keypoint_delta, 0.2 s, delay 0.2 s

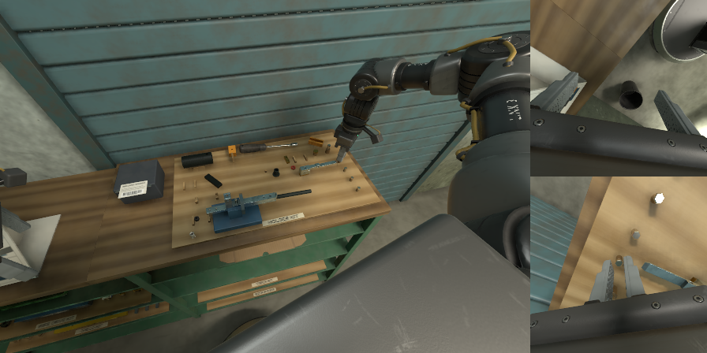R 275 550 559, 0 100 0, -57 0 -82, 16. L -460 403 160, 0 100 0, 64 0 -77, 110. Base. Head -27 50. Camera 593, 0 77 64, 100 0 0

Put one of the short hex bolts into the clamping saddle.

R500507500500500500500500500 L500500499 B500500500
